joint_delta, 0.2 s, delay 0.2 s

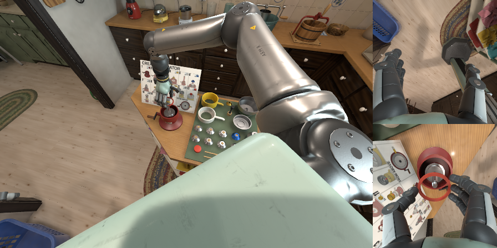R joints 102 24 -116 80 -72 14 21, 607 -176 208, -1 -1 -100, -56 83 0, 67, tips 0 -44 145, 23 37 146, 0 41 147, -23 37 146. L joints 6 139 -14 131 -51 32 -137, 348 439 364, 0 0 -100, 0 -100 0, 126, tips 0 76 145, 23 -74 147, 0 -74 147, -23 -74 147. Torso joints 827. Base. Head -29 57. Camera 117 -32 739, 47 -26 -84, -48 -88 0

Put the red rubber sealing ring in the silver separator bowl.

R495501499502505494502485t500502500i500500500m500496500r500499500 L499500501499500500500500 B500500500
